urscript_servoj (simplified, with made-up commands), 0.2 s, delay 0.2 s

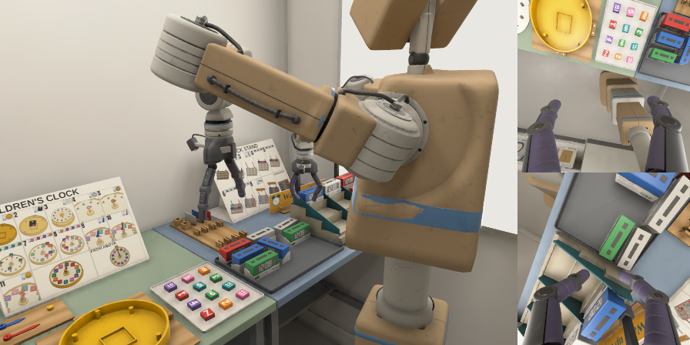R joints 94 45 -112 86 -72 5 119, 410 -374 157, -3 0 -100, 98 21 -3, 42, tips 0 -30 146, 0 30 147. L joints 118 23 -101 105 -84 25 -98, 368 180 339, 0 0 -100, 0 -100 0, 126, tips 0 75 146, 0 -74 147. Torso joints 668. Base. Camera -98 811 636, 49 -83 -29, -87 -50 -3
right: servoj([1.6427, 0.7793, -1.9552, 1.4959, -1.2598, 0.0865, 2.0724])
right: rq_move(169)
right: set_thumb([0.000, -0.030, 0.146])
right: set_index([0.000, 0.030, 0.147])
left: servoj([2.0586, 0.3928, -1.7549, 1.8352, -1.4617, 0.4312, -1.7168])
left: rq_move(0)
left: set_thumb([0.000, 0.075, 0.146])
left: set_index([0.000, -0.074, 0.147])
set_torso([0.668])
set_base([0.000, 0.000, 0.0000])

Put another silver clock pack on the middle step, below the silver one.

right: servoj([1.5338, 0.5121, -1.9153, 1.0356, -1.2355, 0.1474, 2.2897])
right: rq_move(168)
right: set_thumb([0.000, -0.029, 0.146])
left: servoj([2.0590, 0.3933, -1.7533, 1.8383, -1.4618, 0.4320, -1.7138])
set_base([0.000, 0.000, -0.0002])
